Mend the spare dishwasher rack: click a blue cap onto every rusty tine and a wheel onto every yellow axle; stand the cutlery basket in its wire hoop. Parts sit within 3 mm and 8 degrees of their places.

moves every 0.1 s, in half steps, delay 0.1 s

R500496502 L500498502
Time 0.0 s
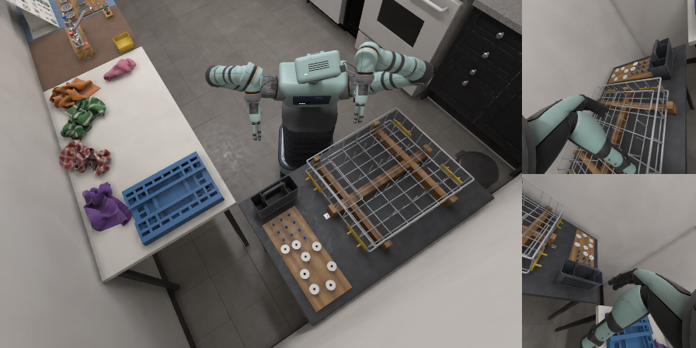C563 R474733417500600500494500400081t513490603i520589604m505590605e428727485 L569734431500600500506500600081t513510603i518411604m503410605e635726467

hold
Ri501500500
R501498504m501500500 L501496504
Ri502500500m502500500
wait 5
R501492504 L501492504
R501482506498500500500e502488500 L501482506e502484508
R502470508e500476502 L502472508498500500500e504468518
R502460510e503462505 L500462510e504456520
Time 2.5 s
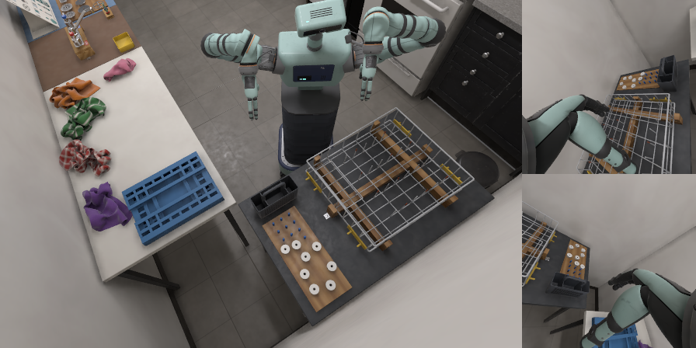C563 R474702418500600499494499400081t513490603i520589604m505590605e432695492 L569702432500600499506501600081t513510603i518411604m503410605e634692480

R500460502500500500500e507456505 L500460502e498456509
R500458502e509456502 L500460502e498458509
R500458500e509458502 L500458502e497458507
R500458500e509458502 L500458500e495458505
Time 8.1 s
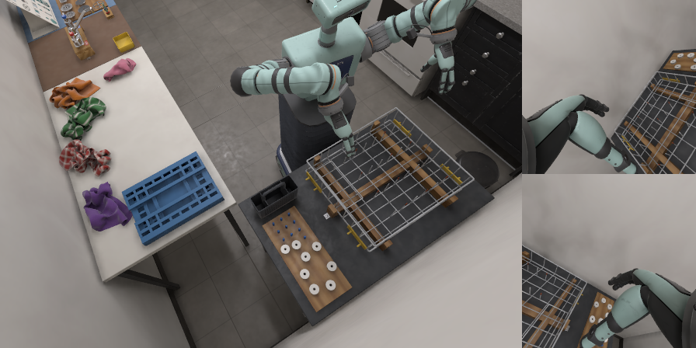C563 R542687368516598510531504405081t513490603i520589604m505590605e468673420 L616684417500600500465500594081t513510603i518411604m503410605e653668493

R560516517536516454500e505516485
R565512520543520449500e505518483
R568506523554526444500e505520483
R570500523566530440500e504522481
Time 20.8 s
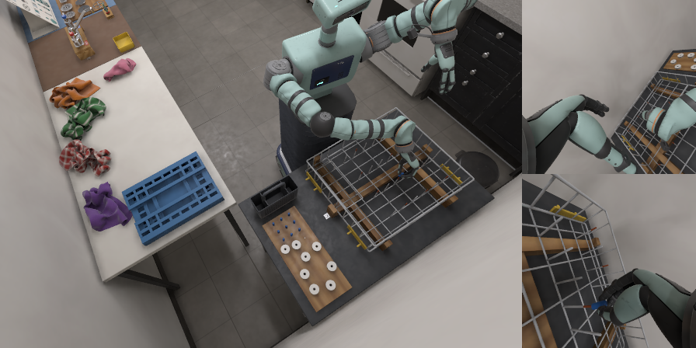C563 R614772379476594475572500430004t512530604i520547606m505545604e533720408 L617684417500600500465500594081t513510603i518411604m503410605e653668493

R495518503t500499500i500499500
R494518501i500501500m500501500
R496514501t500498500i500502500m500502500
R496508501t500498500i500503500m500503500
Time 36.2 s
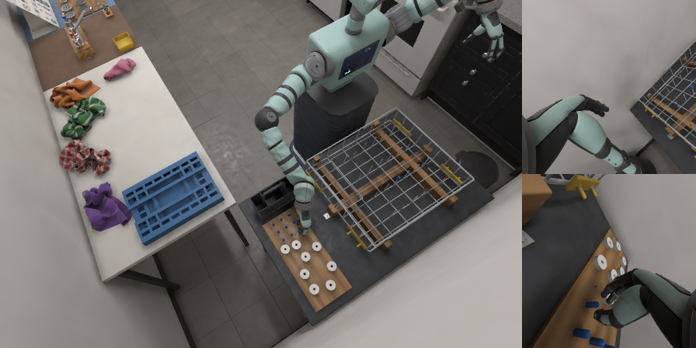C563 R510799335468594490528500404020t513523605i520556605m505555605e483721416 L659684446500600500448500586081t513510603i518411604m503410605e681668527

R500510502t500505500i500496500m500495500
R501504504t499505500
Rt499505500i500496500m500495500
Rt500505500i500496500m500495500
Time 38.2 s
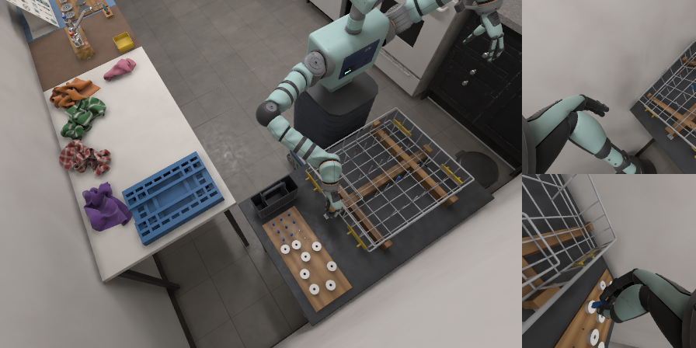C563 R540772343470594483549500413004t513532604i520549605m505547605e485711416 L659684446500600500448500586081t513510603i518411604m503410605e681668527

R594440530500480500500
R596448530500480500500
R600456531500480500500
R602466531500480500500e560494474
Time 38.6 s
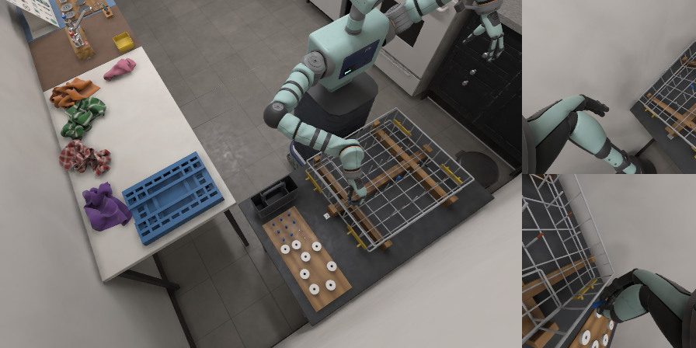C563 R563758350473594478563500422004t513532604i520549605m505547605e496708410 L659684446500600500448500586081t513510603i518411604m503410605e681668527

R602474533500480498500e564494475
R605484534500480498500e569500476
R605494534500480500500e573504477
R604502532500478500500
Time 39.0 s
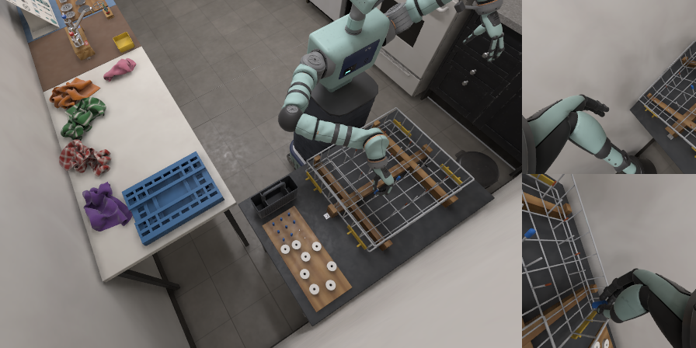C563 R584754356476594475573500431004t513532604i520549605m505547605e507707406 L659684446500600500448500586081t513510603i518411604m503410605e681668527

R604506532500478498500
R604510532500480498500
R604512532500480500500
R605512534500480500500
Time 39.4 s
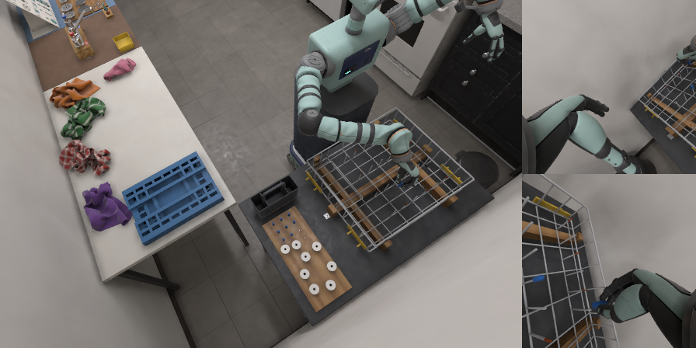C563 R607756362480594472582500443004t513532604i520549605m505547605e524710403 L659684446500600500448500586081t513510603i518411604m503410605e681668527

R605512534500480498500
R604510532500480498500
R602510533500480498500
R602512533498480498500e591520525
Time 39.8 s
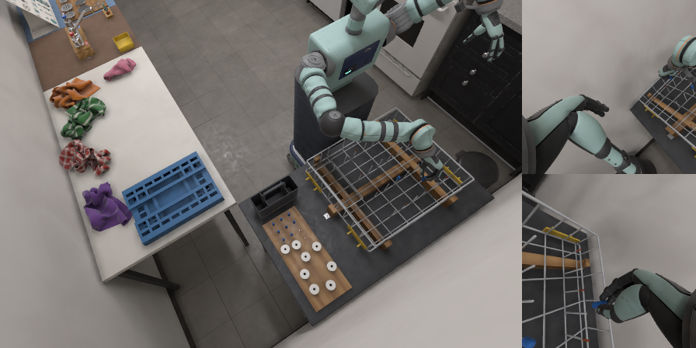C563 R631759369484594470590501457004t513532604i520549605m505547605e543714404 L659684446500600500448500586081t513510603i518411604m503410605e681668527

R602514531498478498500e592520533
R593518528500480498500e591524539
R578526525500482498500
R548536517
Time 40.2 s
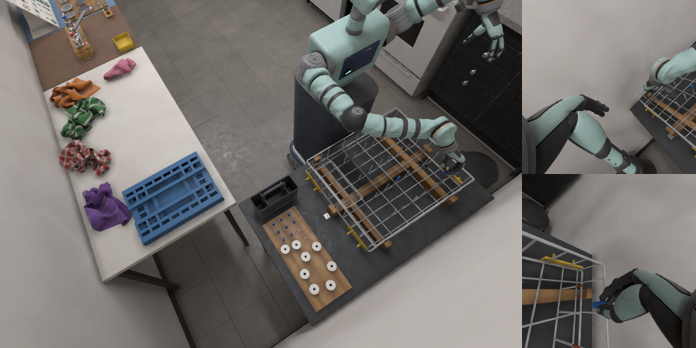C563 R653763376489594468596501471004t513532604i520549605m505547605e563718411 L660684446500600500448500586081t513510603i518411604m503410605e681668527

R518542507
R500524500
R496506499
hold
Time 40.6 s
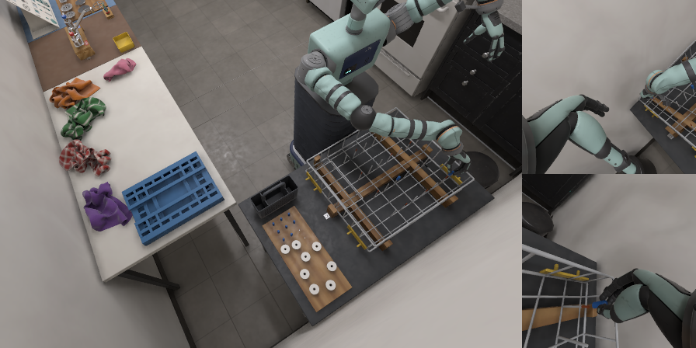C563 R661771378491594467597501475004t513532604i520549605m505547605e570723415 L660684446500600500448500586081t513510603i518411604m503410605e681668527

hold
R496496503
hold
hold
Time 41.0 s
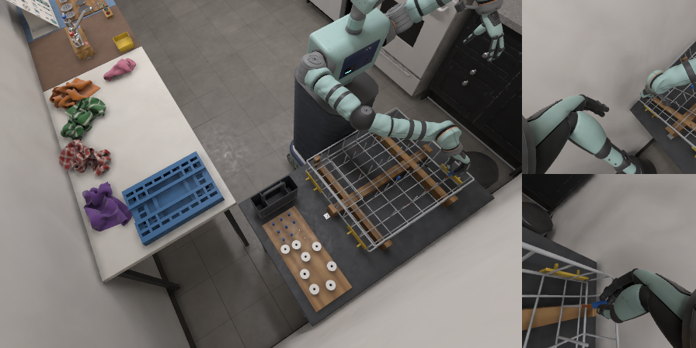C563 R660771378491594467597500475004t513532604i520549605m505547605e570724415 L659684446500600500448500586081t513510603i518411604m503410605e681668527

R495496503
R493504504
R495516503
R496522503
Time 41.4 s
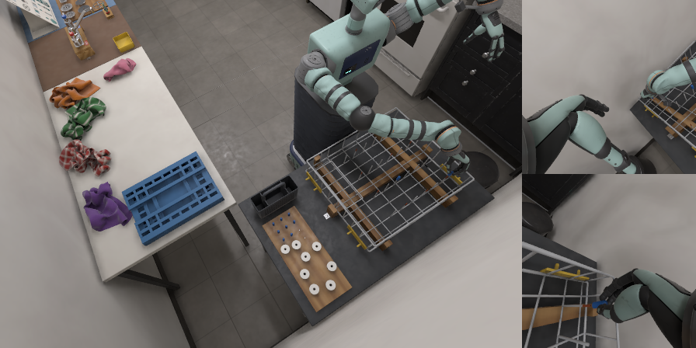C563 R660772378491594467597500475004t513532604i520549605m505547605e570724414 L660684446500600500448500586081t513510603i518411604m503410605e681668527

R498520500
R498518500t500501500i500499500m500499500
R496514501t501500500i500501500m500500501
R496508503t500499500m500501500
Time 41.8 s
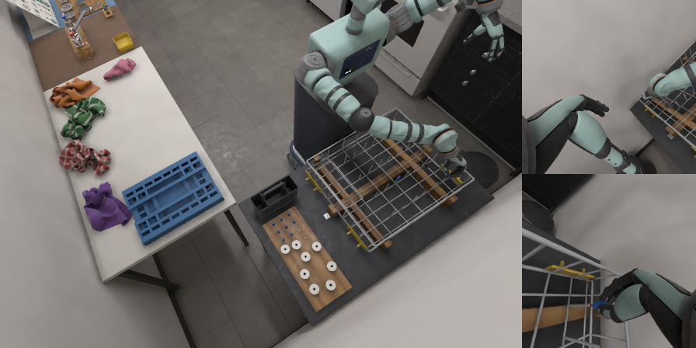C563 R660777378491594467597500475004t513531604i520549605m505547605e570727415 L660684446500600500448500586081t513510603i518411604m503410605e681668527

Rt500499500i500502500m500502500
R498498502t500498499i500503500m500503499
Rt500497500i500504500m500504500
R496488503t500494500i500506500m500506500
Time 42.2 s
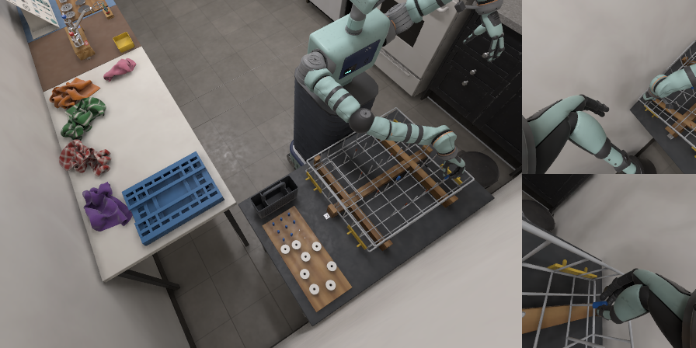C563 R660778378491594467597500475008t513530605i520551605m505549605e570728415 L659684446500600500448500586081t513510603i518411604m503410605e681668527

R496474503t500494500i500503500
R500468500
R508470498m500502500
R516478497
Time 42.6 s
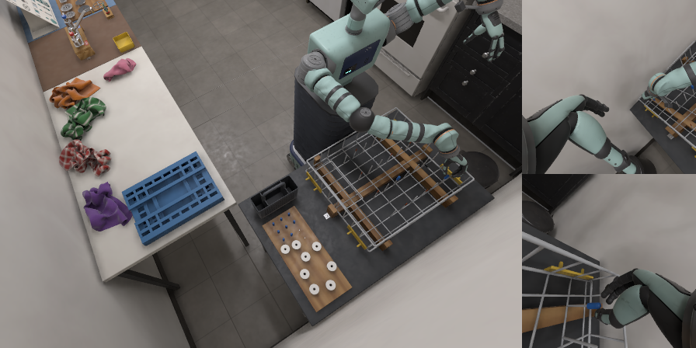C563 R660774378491594467597500475018t513524604i520555605m506555605e570726415 L659684446500600500448500586081t513510603i518411604m503410605e681668527

R522488498i500501500
R518498498
R506502501
R498502500
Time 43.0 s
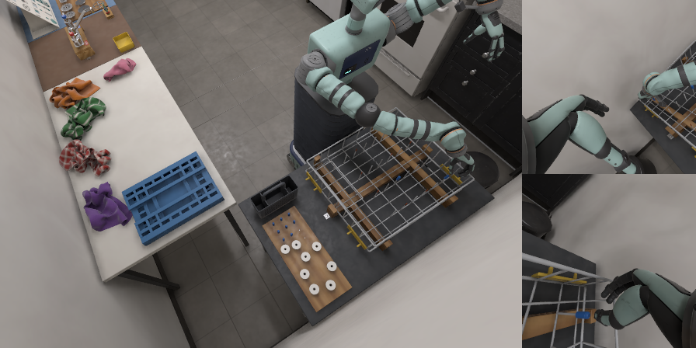C563 R665772377491594467597501475020t513523604i520555605m506556605e576725419 L660684446500600500448500586081t513510603i518411604m503410605e681668527

hold
hold
hold
hold
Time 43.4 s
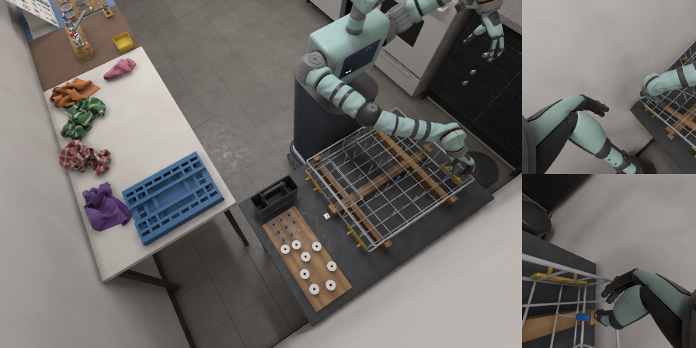C563 R665773377491594467597500475020t513523604i520556605m506556605e577726420 L659684446500600500448500586081t513510603i518411604m503410605e681668527

hold
R495498503
R493498504
R490498502
hold
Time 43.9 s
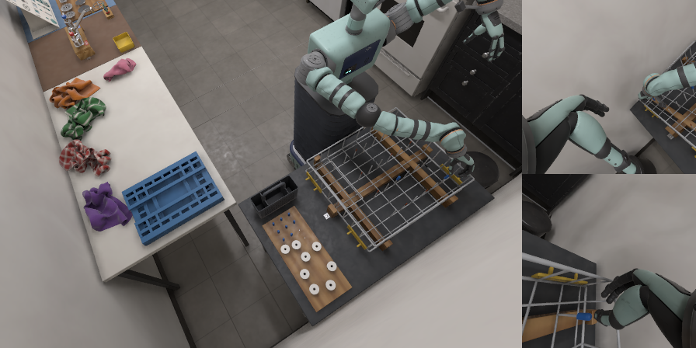C563 R665773377491594467597500475020t513523604i520556605m506556605e576726419 L660684446500600500448500586081t513510603i518411604m503410605e681668527

hold
hold
R500496502
R502498502
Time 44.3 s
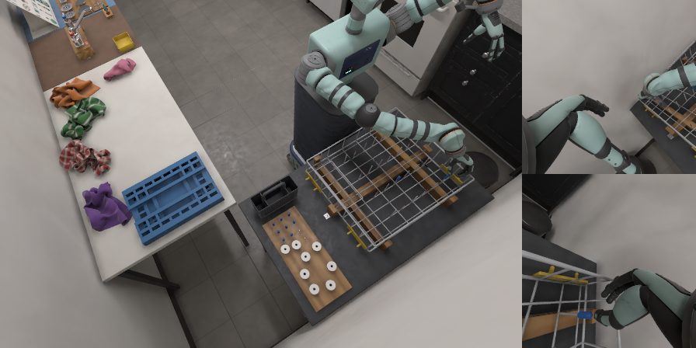C563 R664773377491594467597500475020t513523604i520556605m506556605e576726419 L660684446500600500448500586081t513510603i518411604m503410605e681668527

R500502502
R496506503
R494510501
R496512501
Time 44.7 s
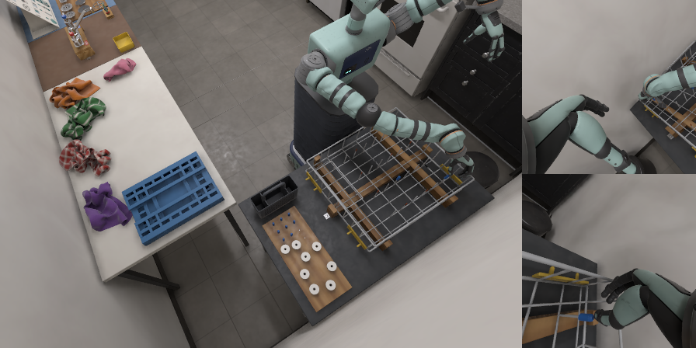C563 R665775377491594467597500475020t513523604i520556605m506556605e577727420 L660684446500600500448500586081t513510603i518411604m503410605e681668527

R496514501
R494514501
R494512499t500495501
R494510499t499493502
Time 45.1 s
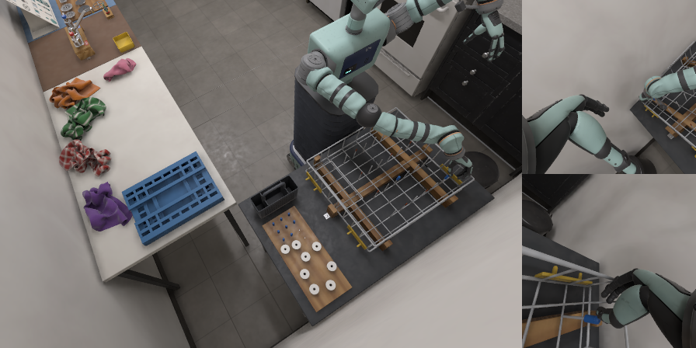C563 R666778377491594467597500475016t513528603i520556605m506556605e577728420 L660684446500600500448500586081t513510603i518411604m503410605e681668527

Rt499492502
Rt498491502
hold
Rt498490502
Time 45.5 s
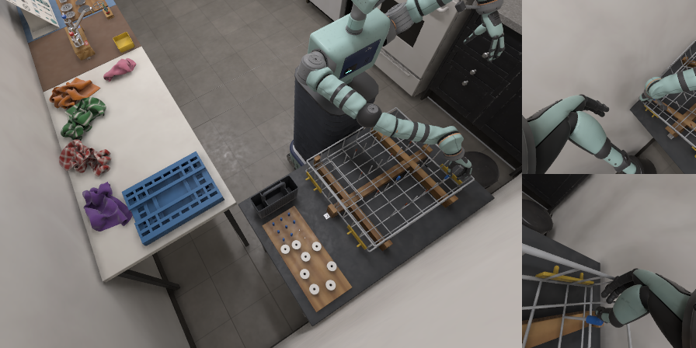C563 R666779377491594467597500475016t514527604i520556605m506556605e578729421 L660684446500600500448500586081t513510603i518411604m503410605e681668527

R494500499t497489502
R504498501t497488502
R515498503t497488501
R511490504i501502501
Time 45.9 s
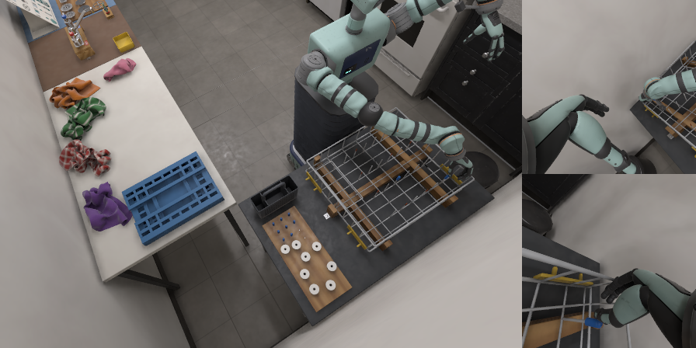C563 R667778377491594467597500475019t513522605i519551604m506556605e581729424 L659684446500600500448500586081t513510603i518411604m503410605e681668527

R505480505i501506502
R501470504
R493464505t498497500i501505501
R480470502t501505500i501502500
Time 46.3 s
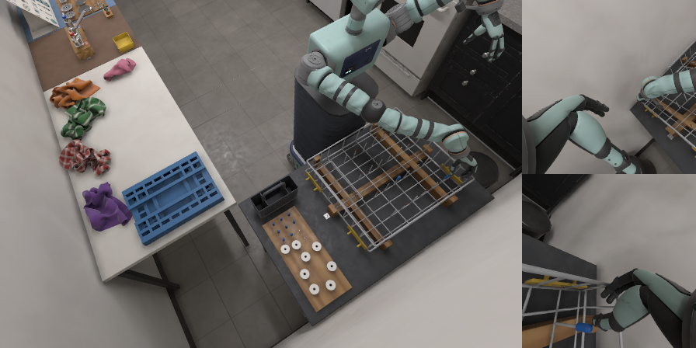C563 R669774377491594467597500475028t511516605i520556606m506556605e582728425 L660684446500600500448500586081t513510603i518411604m503410605e681668527

R471484500t502507500i500499500
R477496498
R490504500
Rt500502499
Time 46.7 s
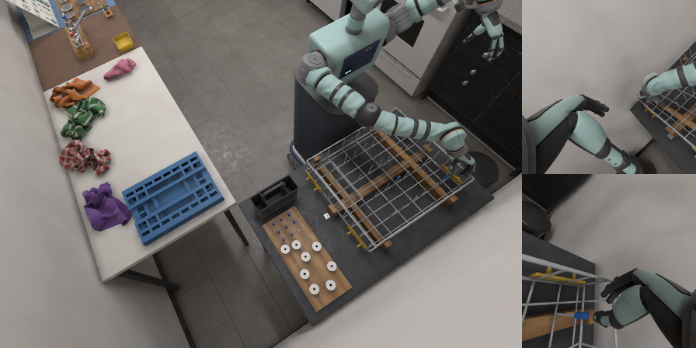C563 R665772377491594467597500475022t513522605i520556606m506556605e577726420 L659684446500600500448500586081t513510603i518411604m503410605e681668527

hold
hold
hold
R495498503
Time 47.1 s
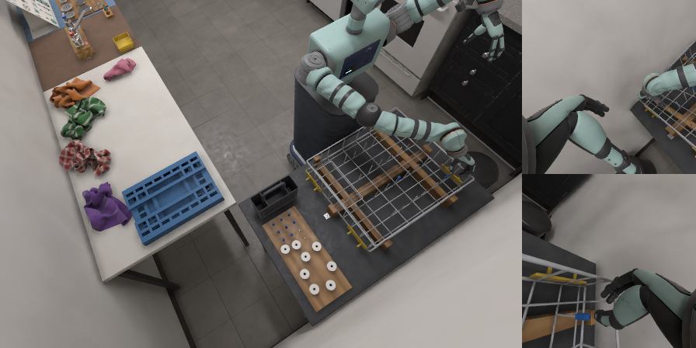C563 R665773377491594467597500475020t513523604i520556606m506556605e577726420 L660684446500600500448500586081t513510603i518411604m503410605e681668527

R495500503
R495504503e502498500
R496508503
R496512503
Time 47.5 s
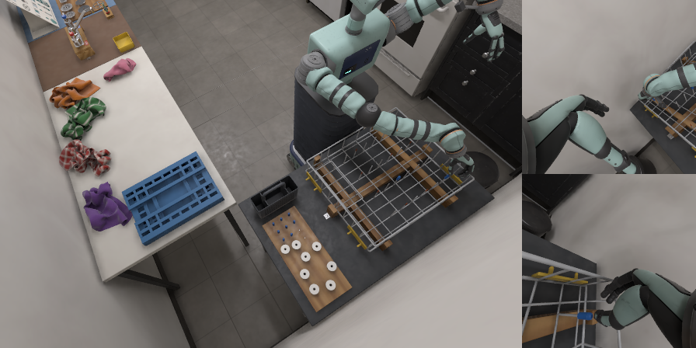C563 R665774377491594467597500475020t513523604i520556606m506556605e576726419 L659684446500600500448500586081t513510603i518411604m503410605e681668527

R496512503
R495516503
R494520501t502500501
R495522497t504499501
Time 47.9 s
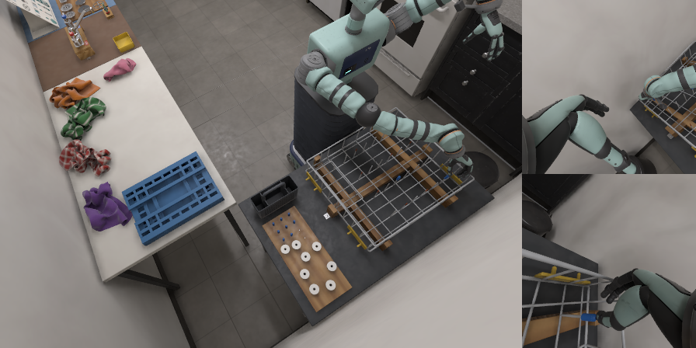C563 R665776378491594467597500475019t509524603i520556606m506556605e577727420 L659684447500600500448500586081t513510603i518411604m503410605e681668527

R497522495t506498502
Rt508497502
R496522493t509496502
Rt511496502
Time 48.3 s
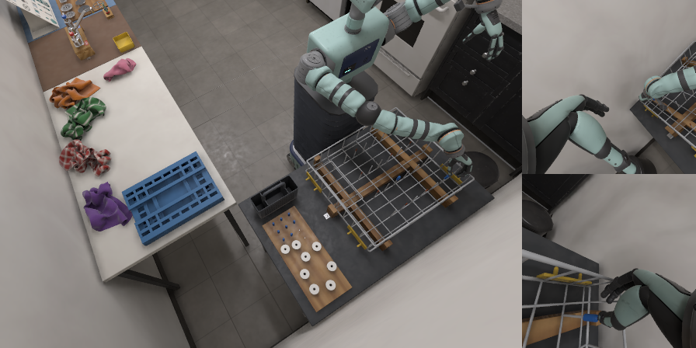C563 R665776378491594466597501475018t507525603i520556606m506556605e578728421 L659684447500600500448500586081t513510603i518411604m503410605e681668527

Rt512496502
R496518493t513496502
R496498491t514495502
R490474492t515495502
R467452488500504498500
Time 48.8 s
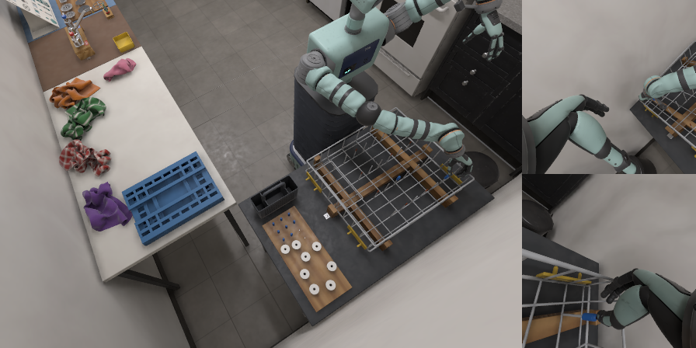C563 R665775378490594467597501475019t511525604i520556606m506556605e578727420 L659684447500600500448500586081t513510603i518411604m503410605e681668527

R438436486500510498500t498500500
R411446483500514498500t492502499
R394464478500516498500e405468452
R390480471502518500500t495502499
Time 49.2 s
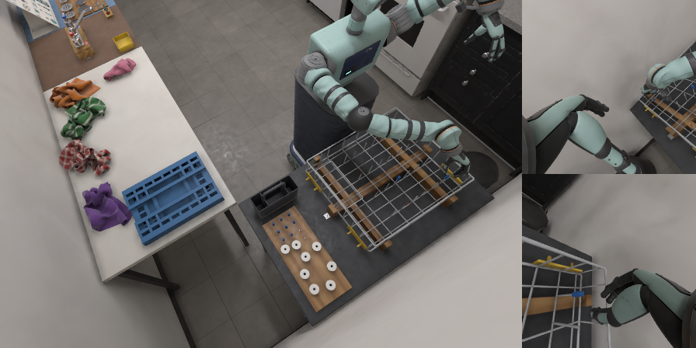C563 R654766374489594467595500469022t518521605i520556606m506556605e564720411 L660684446500600500448500586081t513510603i518411604m503410605e681668527

R392490469502520502500
R392496469502520502500
R390496469500520502500
R390496469500520502500
